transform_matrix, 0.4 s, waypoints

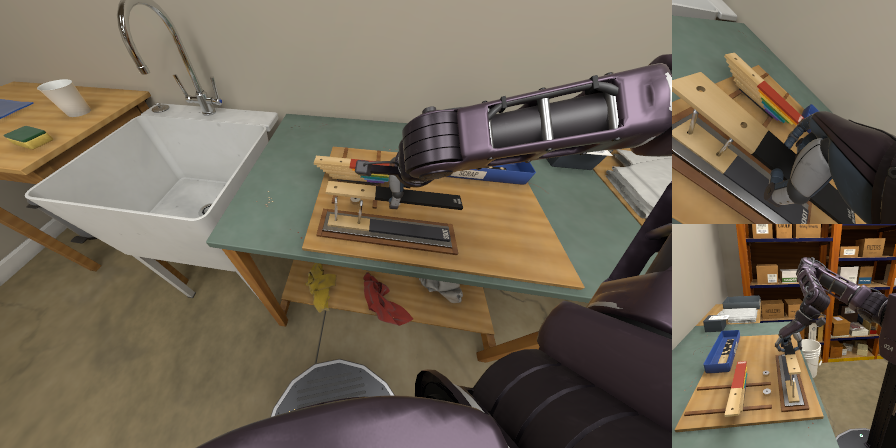R 429 -186 980, 0 0 -100, 94 -33 0, 19, tips 14 17 91, 15 59 92, 6 38 53, -9 35 47, -18 36 43. Base. Camera 125 -16 1305, 61 -11 -78, -18 -98 0
matrix: 0.332 0.943 -0.001 0.429 0.943 -0.332 0.003 -0.186 0.003 -0.002 -1.000 0.980; gripper: 0.019; thumb: 0.014 0.017 0.091; index: 0.015 0.059 0.092; middle: 0.006 0.038 0.053; ring: -0.009 0.035 0.047; little: -0.018 0.036 0.043
base: 0.000 0.000 0.000

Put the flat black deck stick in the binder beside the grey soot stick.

matrix: 0.332 0.943 -0.008 0.429 0.943 -0.332 0.005 -0.188 0.002 -0.009 -1.000 0.948; gripper: 0.004; thumb: 0.015 0.026 0.088; index: 0.016 0.047 0.087; ring: -0.008 0.035 0.047; little: -0.018 0.036 0.042
